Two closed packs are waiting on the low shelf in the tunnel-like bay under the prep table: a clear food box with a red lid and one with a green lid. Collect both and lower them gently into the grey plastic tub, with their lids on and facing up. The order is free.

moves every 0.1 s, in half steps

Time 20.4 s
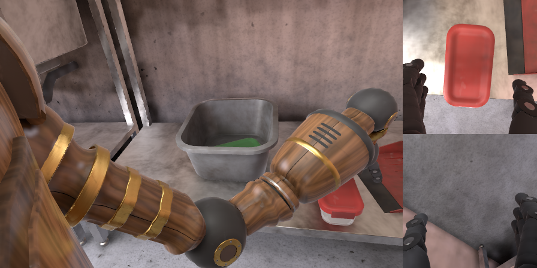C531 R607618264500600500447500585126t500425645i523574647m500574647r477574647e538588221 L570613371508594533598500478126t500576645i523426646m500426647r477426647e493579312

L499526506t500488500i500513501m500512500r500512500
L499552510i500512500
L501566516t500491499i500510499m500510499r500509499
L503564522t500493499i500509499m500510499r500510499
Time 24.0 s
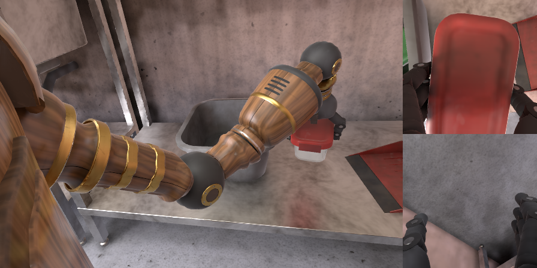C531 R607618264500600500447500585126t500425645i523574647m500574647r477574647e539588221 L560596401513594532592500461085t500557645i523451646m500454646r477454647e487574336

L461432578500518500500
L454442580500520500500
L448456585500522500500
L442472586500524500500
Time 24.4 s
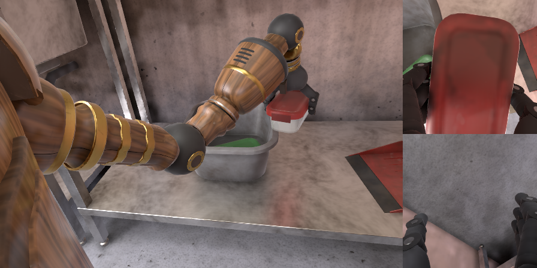C531 R607618264500600500447500585126t500425645i523574647m500574647r477574647e539588221 L551586416517594530586500449085t500557645i523451646m500454646r477454647e480567351

L436486588500524500500
L431500584500524500500
L427510582500524500500
L423516579500522500500
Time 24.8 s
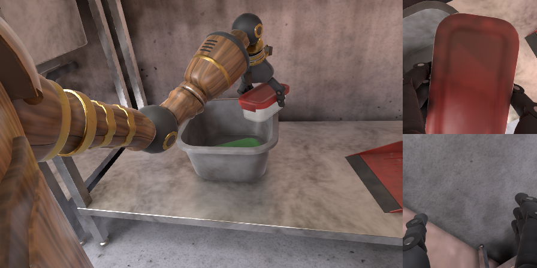C531 R607618264500600500447500585126t500425645i523574647m500574647r477574647e539588221 L534586437523594525574500432085t500557645i523451646m500454646r477454647e466562364

L420516574500520500500
L416514569500516500500
L414510566502512499500
L417506559502510499500
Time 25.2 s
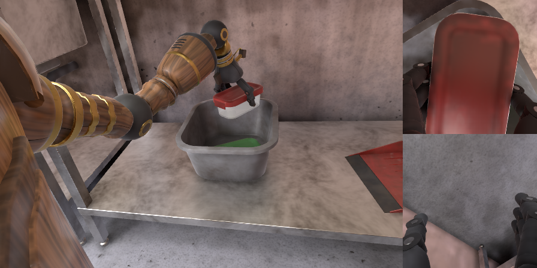C531 R607618264500600500447500585126t500425645i523574647m500574647r477574647e539588221 L516589452526594522565500424085t500557645i523451646m500454646r477454647e453557372

L423502553500508500500
L433498544500506500500
L447496532500504500500
L470498517
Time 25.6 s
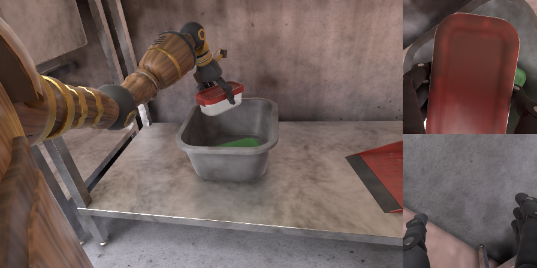C531 R607618264500600500447500585126t500425645i523574647m500574647r477574647e539588221 L503589460527594521562500422085t500557645i523451646m500454646r477454647e444552376

hold
hold
L502522499503500501500
L500548500
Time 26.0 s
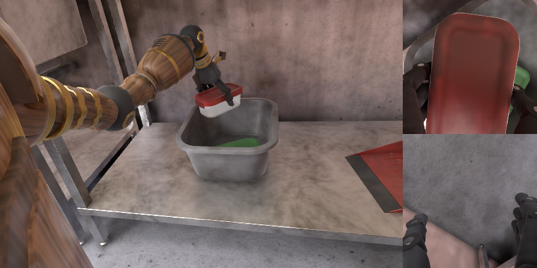C531 R607618264500600500447500585126t500425645i523574647m500574647r477574647e539588221 L503591460527594522562501422085t500557645i523451646m500454646r477454647e444553376

L500572500
L500584500
L500594500
L500596500
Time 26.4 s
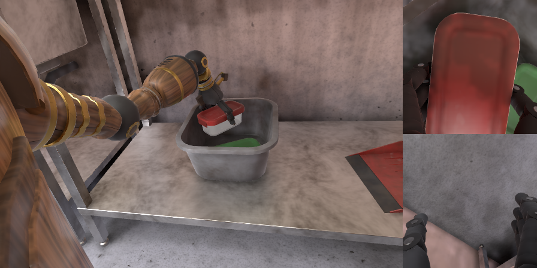C531 R607618264500600500447500585126t500425645i523574647m500574647r477574647e538588221 L503612461527594522562501421085t500557645i523451646m500454646r477454647e445557373

L499588498500500500500
L501576497
L500560500
L500544500
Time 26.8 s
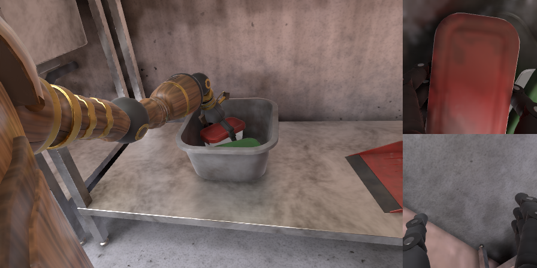C531 R607618264500600500447500585126t500425645i523574647m500574647r477574647e538588221 L503628460527594521562500421085t500557645i523451646m500454646r477454647e451558371

L500526500
L500516500
L500508500
Lt500489501i500508500m500505500r500503500
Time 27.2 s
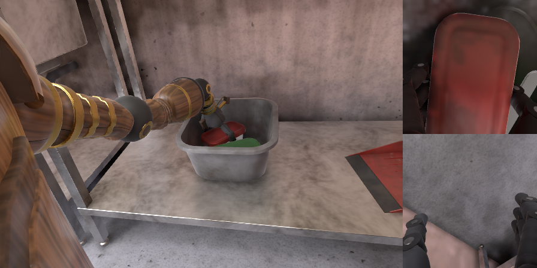C531 R607618264500600500447500585126t500425645i523574647m500574647r477574647e538588221 L503631460527594522562501421085t500557645i523451646m500454646r477454647e453558371

L500498500
hold
Lt500492501i500506500m500504500r500503500
Lt500497500i500502500m500501500r500501500
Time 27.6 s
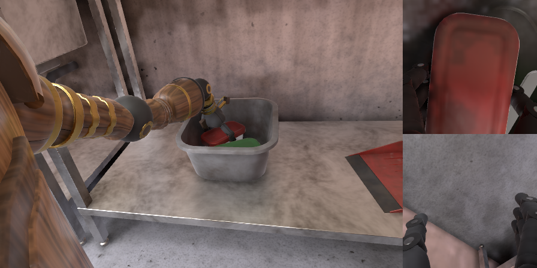C531 R607618264500600500447500585126t500425645i523574647m500574647r477574647e538588221 L503631460527594522562501421085t500557644i523450646m500454646r477454646e453558371

Lt500501500i500499500m500499500r500499500
Lt500502500i500498500m500498500r500498500
Lt500503500i500497500m500497500r500497500
Lt500504500i500496500m500496500r500496500
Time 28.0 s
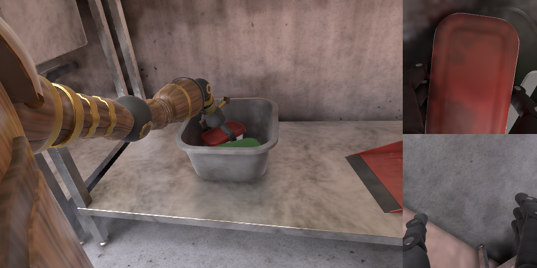C531 R607618264500600500447500585126t500425645i523574647m500574647r477574647e538588221 L503631460527594522562501421091t500560644i523448646m500451646r477451646e453558371

Lt500510500i500490500m500486500r500486500
Lt500506500i500492500m500488500r500488500
Lt500500501m500492500
hold
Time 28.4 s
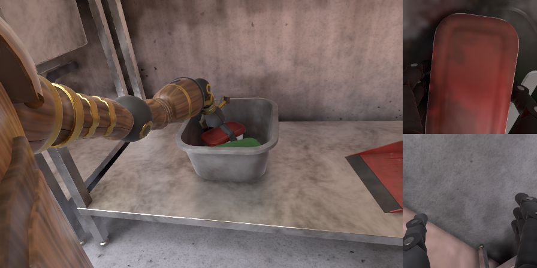C531 R607618264500600500447500585126t500425645i523574647m500574647r477574647e538588221 L503631460527594522562501421108t500565645i523439646m500439647r477439647e453558371

hold
hold
hold
hold
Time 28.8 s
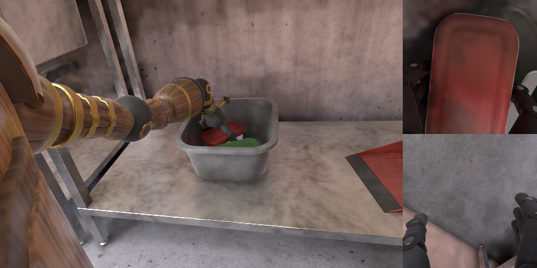C531 R607618264500600500447500585126t500425645i523574647m500574647r477574647e538588221 L503631460527594522562501421107t500563645i523439646m500439647r477439646e453558371

L500478500t500508500i500492500m500492500r500492500
L500456500t500512500i500487500m500492501r500487500
L499438498499500498500m500493501
L497430495497500495500m500494500
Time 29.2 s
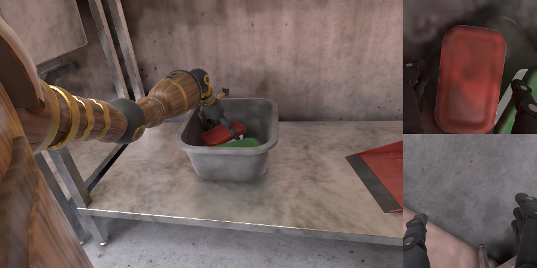C531 R607618264500600500447500585126t500425645i523574647m500574647r477574647e538588221 L503621460527594521562500421126t500574645i523427646m500430647r477426646e449559371

L492422488495502489500
L491418475492502481500
L486418464490500478500
L479420454488498479500
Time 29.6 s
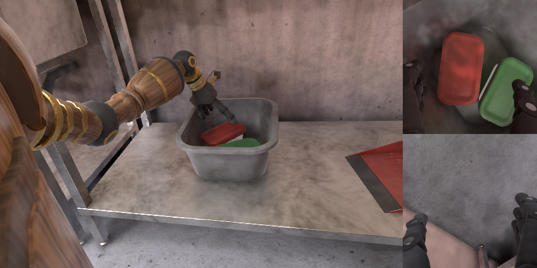C531 R607618264500600500447500585126t500425645i523574647m500574647r477574647e539588221 L500603454539590517561488422126t500575645i523426646m500426647r477426646e434559372

L475422444491498489500
L475426440495498503500
L478436440502500513500
L478446445508502519500
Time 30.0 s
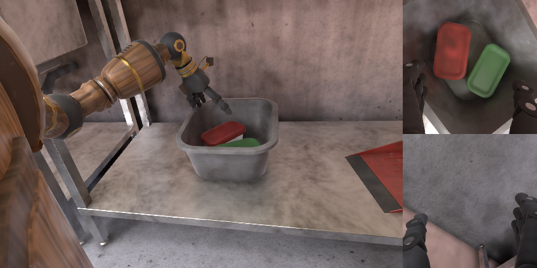C531 R607618264500600500447500585126t500425645i523574647m500574647r477574647e539588221 L495589441535592517563490423126t500575645i523426646m500426647r477426646e415553373

L481460453510504519500
L484470465508504516500
L490484481504502509500
hold
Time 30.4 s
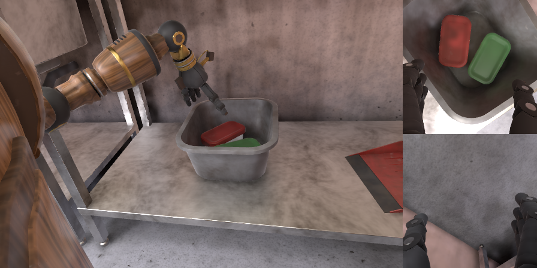C531 R607618264500600500447500585126t500425645i523574647m500574647r477574647e539588221 L492583435526594522562501421126t500575645i523426646m500426647r477426646e409548374

hold
hold
hold
hold
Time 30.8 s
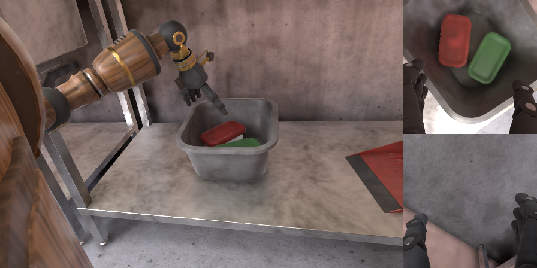C531 R607618264500600500447500585126t500425645i523574647m500574647r477574647e538588221 L492583435526594521561501421126t500575645i523426646m500426647r477426646e409548374

hold
hold
hold
hold
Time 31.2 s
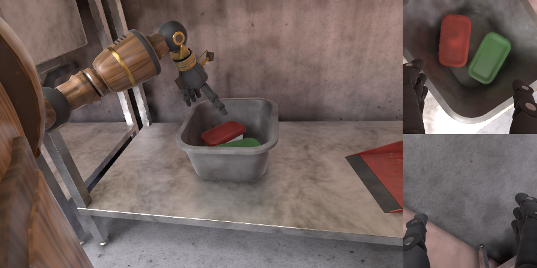C531 R607618264500600500447500585126t500425645i523574647m500574647r477574647e538588221 L492583435527594521561501421126t500575645i523426646m500426647r477426646e409548374

hold
hold
hold
hold
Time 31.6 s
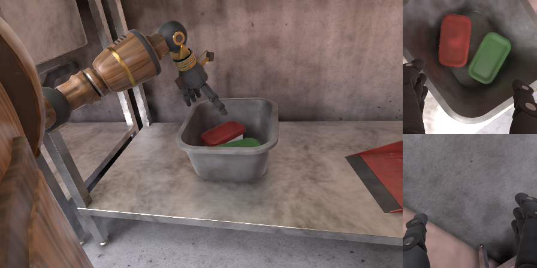C531 R607618264500600500447500585126t500425645i523574647m500574647r477574647e538588221 L492583435527594521561501421126t500575645i523426646m500426647r477426646e409548374

hold
hold
hold
hold
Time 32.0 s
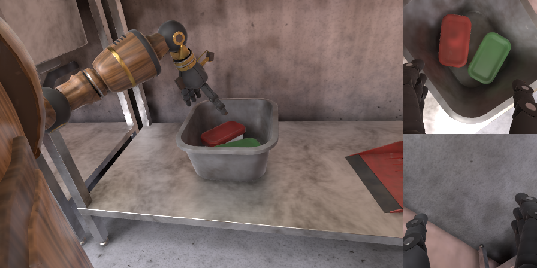C531 R607618264500600500447500585126t500425645i523574647m500574647r477574647e538588221 L492583435527594521561501421126t500575645i523426646m500426647r477426646e409548374

done
